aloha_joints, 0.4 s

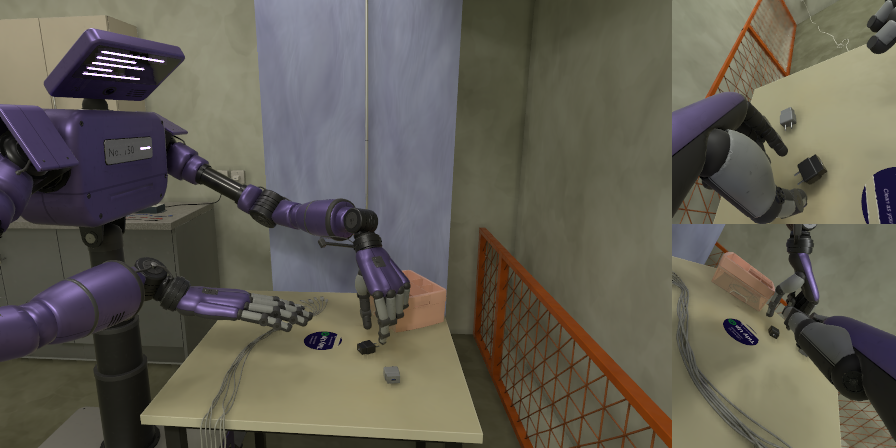R joints 32 59 -72 139 -10 -65 75, 560 -239 818, 32 8 -94, 91 24 33, 52, tips 97 182 130, 46 251 169, 7 269 178, -30 253 170, -70 215 149. L joints 62 0 -54 52 58 -62 -24, 906 -97 817, -1 2 -100, -48 88 2, 43, tips 26 -34 218, 26 -130 220, 11 -76 130, -17 -70 116, -37 -68 104. Torso joints 499. Camera 920 -1317 1430, -10 97 -23, 99 10 -2
[1.085, -0.008, -0.936, 0.909, 1.011, -1.081, -0.423, 0.26, 0.026, -0.034, 0.218, 0.026, -0.130, 0.220, 0.011, -0.076, 0.130, -0.017, -0.070, 0.116, -0.037, -0.068, 0.104, 0.556, 1.034, -1.264, 2.430, -0.170, -1.137, 1.304, 0.31, 0.097, 0.182, 0.130, 0.046, 0.251, 0.169, 0.007, 0.269, 0.178, -0.030, 0.253, 0.170, -0.070, 0.215, 0.149, 0.499]

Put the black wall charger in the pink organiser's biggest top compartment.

[1.079, 0.002, -0.945, 0.919, 1.028, -1.062, -0.424, 0.26, 0.026, -0.034, 0.217, 0.026, -0.129, 0.219, 0.011, -0.077, 0.130, -0.017, -0.070, 0.115, -0.037, -0.068, 0.105, 0.556, 1.034, -1.265, 2.429, -0.169, -1.136, 1.304, 0.31, 0.097, 0.182, 0.130, 0.047, 0.251, 0.169, 0.007, 0.269, 0.178, -0.030, 0.253, 0.170, -0.070, 0.215, 0.149, 0.500]
